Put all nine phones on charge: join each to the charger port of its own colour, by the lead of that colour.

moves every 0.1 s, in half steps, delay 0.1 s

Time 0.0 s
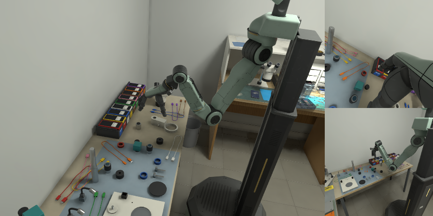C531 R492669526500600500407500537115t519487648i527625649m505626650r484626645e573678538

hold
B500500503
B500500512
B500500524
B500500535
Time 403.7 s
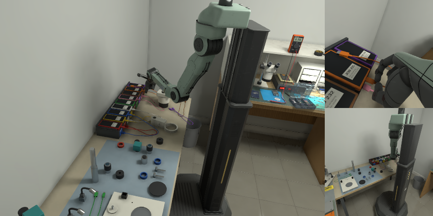C531 R477728693477597503522502598000t523544629i531563632m508554576r487552568e532674587

R497502495t500497499i494508498m500501508r500499506
R503502496t500494500i495510499m500499511r500497509
R507502497500500500500t500493501i497510501m500499509r500498508
R508498502i499505501
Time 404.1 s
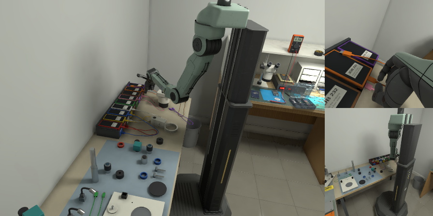C531 R477728692477597503521502598003t522540628i524573630m508552588r487548577e532674586

R508486502
R510472500
R519462496500498500500
R523460497500494500500
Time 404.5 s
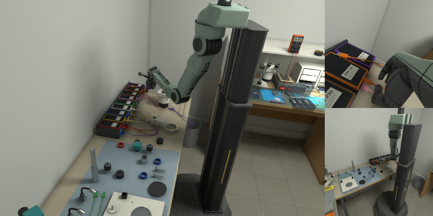C531 R480723692477597503521502598006t522538628i524574631m508552590r487548580e534675585

R500468510500484500500
R472480525500474498500
R455486532500468498500
R450490535502466500500
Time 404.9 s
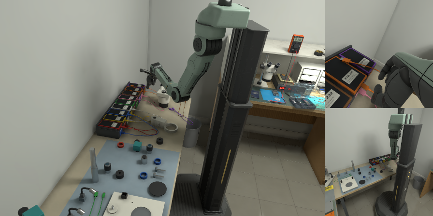C531 R476717696478597499503501600006t522538628i524574631m508552590r487548580e533672591

R446490536502468500500
R443490538502470500500
R439496541502474500500
R441504541502482500500
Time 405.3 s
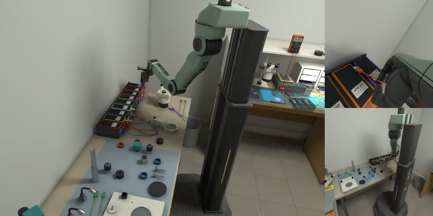C531 R463716704479598495480501598006t522538628i524574631m508552590r487548580e526664602

R452506533502490502500
R469504520
R484502507
hold
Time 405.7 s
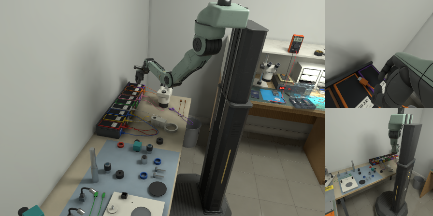C531 R456717709478597494476500597006t522538628i524574631m508552590r487548580e522658609

hold
hold
R496506497500506500500
R491512494500512500500
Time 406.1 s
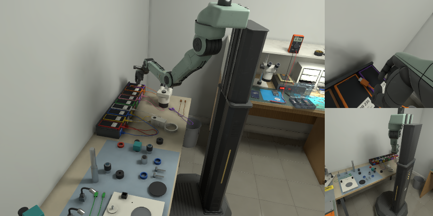C531 R456717709478597495476500597006t522538628i524574631m508552590r487548580e522658609

R486516489500516498500
R484520487500518498500
R486524489500514500500
R493524494
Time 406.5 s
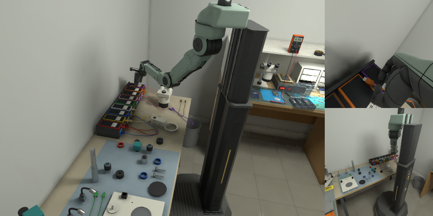C531 R452722707478598498489500599006t522538628i524574631m508552590r487548580e519658606

R498520498500502500500
R500518498
hold
R500502500
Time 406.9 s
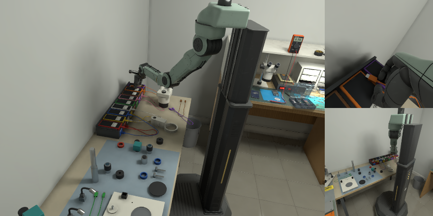C531 R452726706478597498490500600005t522539628i524574631m508552590r487548580e518658607

hold
Rt500500501
hold
R500504500
R500508500
hold
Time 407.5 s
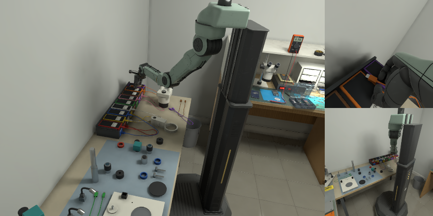C531 R452726706478597498490500600005t523539628i524574631m508552590r487548580e518658607

Rt499500501
Ri499500500
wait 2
Rt500500501i500498500
Rt500504500i501495500
hold
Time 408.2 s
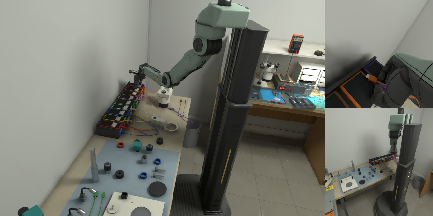C531 R452726707478597498490500600003t522540628i524572630m508552590r487548580e518658607

Ri501495500
Rt500502501i500496501
Rt500502501i500496501
Rt499502501i500496501
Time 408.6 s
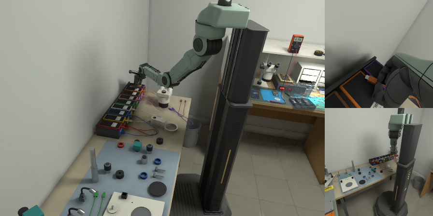C531 R452726707478597498490500600000t523544628i525567631m508552590r487548580e518658607

Rt499503500i500496500
Rt499504500
Rt500499500i500499499
Rt501502499i501496498m500500498r500501499
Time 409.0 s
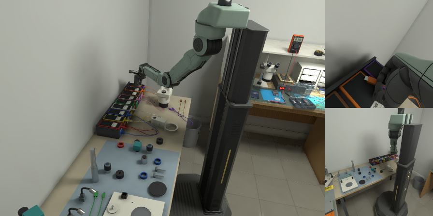C531 R452726707478597498490500600000t522546628i525564631m508552590r487548580e518658607

Rt501503499m500500496r500500497
Rr500500496
Rt500504499i500496498m500500496
Ri501495497m500500496r500500496
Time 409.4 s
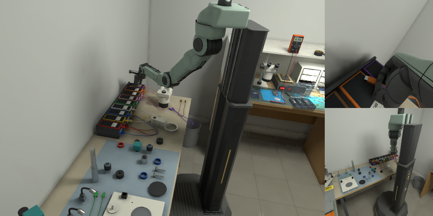C531 R452726707478597498490500600000t522546628i525564631m508552585r487548576e518658607

Rt500505498m500500496
Rt501505498i501494497m500500496r500500497
R500504498m500500496r500501497
R501494494
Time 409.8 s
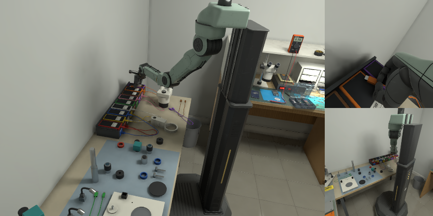C531 R452726707478597498490500600000t522546628i525564630m508552580r487549572e518658607

R506482493500502500500m500500497r500501497
R527478497500508500500t500503499i500496499m500501498r500501498
R555486503500516498500m500501499r500502499
R578496506501524496500m500501501r500501500
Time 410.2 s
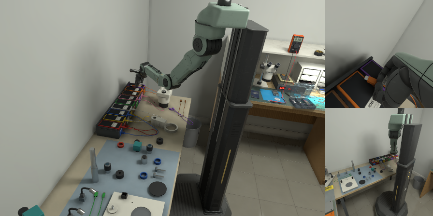C531 R458722706478598499497500600000t522545629i525563631m508553577r487550569e521662603

R592500508501528496500t501504498i501496498
R598502510499530496500t501505498
R594506511499530494500i501495497m500500499r500500499
R580524510499524496500t501506497m500500498r500501499
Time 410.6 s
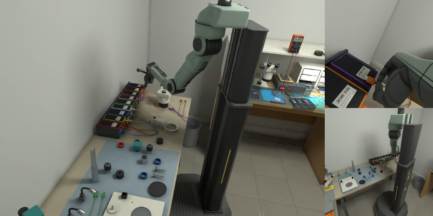C531 R477723708481598503516500599000t522545629i525563631m508554578r487551569e527666600

R562548506501518496500t501507497i501494496
R530564504501510496500t500506498i501495497r500501499
R504568501500504498500t500506497i501494496
R489552502t501507497
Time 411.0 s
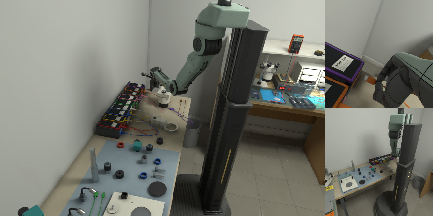C531 R487736709484599505527500596000t522546629i525563631m508554576r487552568e530667600

R485532503
R489512502
Rt501506497m500501499
Rt501504498i501496498
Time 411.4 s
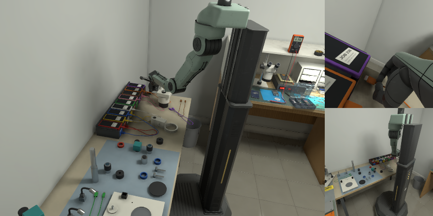C531 R485740710484599505527499596000t522546629i525563631m508554576r487552568e528665602

Rt501503498m500500502r500499502
R498500500m500499503
R496498499500496500500m500499504r500499503
R496496501500490500500r500499502
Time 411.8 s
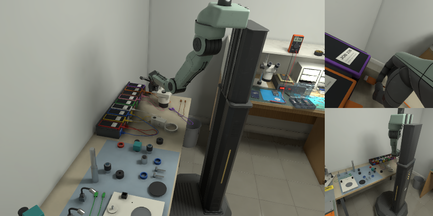C531 R485740710484599505527499596000t522545629i525563631m508554578r487551570e528665601

R496496501500490502500
R494496501500492502500
R494498501
R491500502
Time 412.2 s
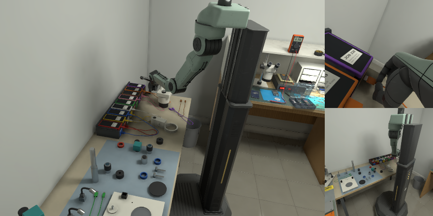C531 R483739710483598504520500598000t522545629i525563631m508553580r487550571e529666602

R491500502
R491498502
Rm500500501
R496500499t500505498m500499500
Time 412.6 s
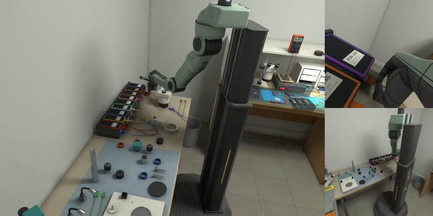C531 R482739710483598504520500598000t522545629i525563631m508553580r487550571e528665603

Ri501495497m500500499r500500499
Rt501506497m500501497r500501498
Ri501494496m500501497r500501497
Rt501507497i501493496
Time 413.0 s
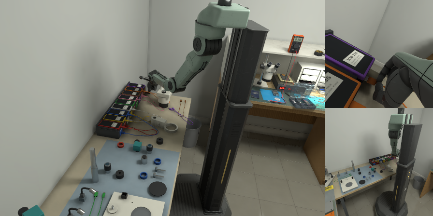C531 R482739710483598504520500598000t522545629i525563632m508554578r487551570e528665603

Rm500500498
R496500499t501508496i501492495m500500499
R492500500t502511494i502489493
R489500502t502512494
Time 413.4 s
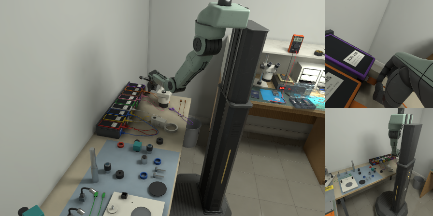C531 R482739710483598504521500598000t522546629i526563632m508554576r487551568e528664603

R490500500
R484498499500498500500r500501499
R480500496
hold
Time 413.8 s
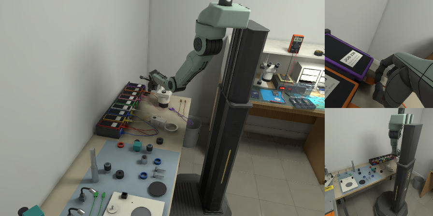C531 R483739711483598503521500598000t522545629i531563632m508554576r487552568e528664603

R478498496
R474498497
R470500496
R468500496
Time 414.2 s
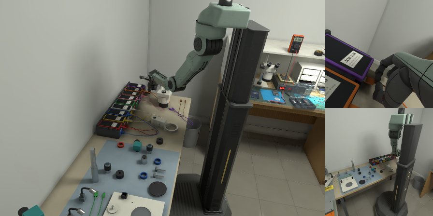C531 R482739711483598504522500598000t522546629i531563632m508554576r487552567e527663604

R471500494
hold
hold
R466498495
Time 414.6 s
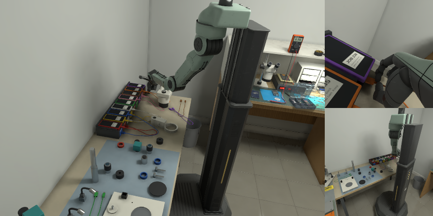C531 R482739711483598504522500598000t522546629i531563632m508554576r487552567e527663604

R464498497
R462498496
hold
hold
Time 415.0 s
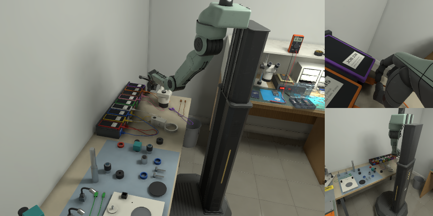C531 R481739711483598504522500597000t521546629i531563631m508554576r487552567e526663604

R473498494
R481498492
R489498492
R496498489
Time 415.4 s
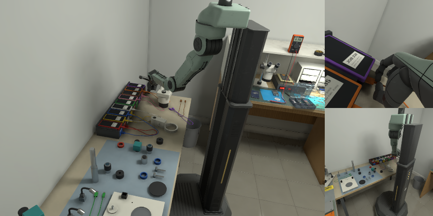C531 R482739711482598504522500598000t522546629i531564632m508554576r487552567e527664603

R496498491
hold
R495498493
hold
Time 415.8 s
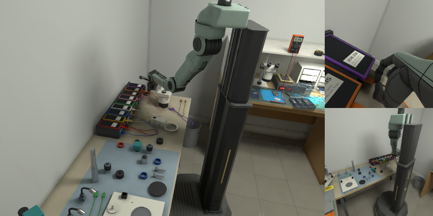C531 R482739710483598504521500598000t522546630i531564632m508554576r487552567e528664603

hold
Rt501507495i496491494m500499503r500499503
Rt500499498i494501497m500498508r500497508
Rt500493499i494509498m499500509r500498507
